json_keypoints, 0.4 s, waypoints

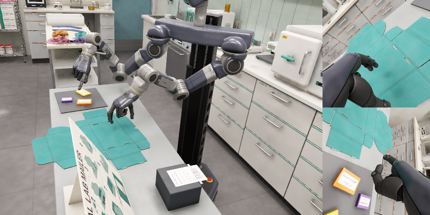R 416 -476 982, 10 -35 -93, 86 51 -9, 0, tips 38 83 86, 26 140 101, 5 40 64, -10 37 59, -21 38 54. L 512 -144 921, 0 1 -100, -79 61 1, 81, tips 15 0 125, 24 -96 126, 6 -96 125, -10 -40 66, -21 -39 59. Base. Camera 1363 464 1519, -80 -39 -46, -47 88 7
{"right": {"points": [403.4, -434.7, 1094.2, 407.2, -481.5, 983.3, 424.3, -471.4, 981.4], "thumb": [38.1, 82.7, 86.0], "index": [26.0, 140.3, 100.7], "middle": [5.4, 39.8, 63.9], "ring": [-9.5, 37.4, 58.6], "little": [-21.1, 37.8, 54.4]}, "left": {"points": [512.2, -144.8, 1041.2, 471.6, -113.2, 921.5, 552.1, -174.7, 920.8], "thumb": [15.3, 0.5, 124.9], "index": [23.6, -95.9, 126.0], "middle": [5.9, -95.8, 125.3], "ring": [-9.6, -40.4, 65.9], "little": [-21.4, -39.0, 59.4]}, "base": [0.0, 0.0, 0.000]}

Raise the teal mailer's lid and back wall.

{"right": {"points": [442.9, -381.4, 1088.0, 454.6, -436.5, 981.6, 470.3, -424.3, 978.9], "thumb": [37.9, 82.8, 85.9], "index": [26.0, 139.8, 100.8], "middle": [5.5, 39.4, 64.4], "ring": [-9.7, 37.6, 58.8], "little": [-20.8, 37.7, 54.6]}, "left": {"points": [512.2, -143.7, 1041.6, 471.1, -112.3, 921.6, 553.5, -175.3, 921.7], "thumb": [15.4, 2.4, 124.6], "index": [23.5, -96.6, 125.9], "middle": [5.8, -96.5, 125.2], "ring": [-9.7, -40.4, 66.2], "little": [-21.0, -39.0, 58.9]}, "base": [0.0, -0.1, 0.000]}
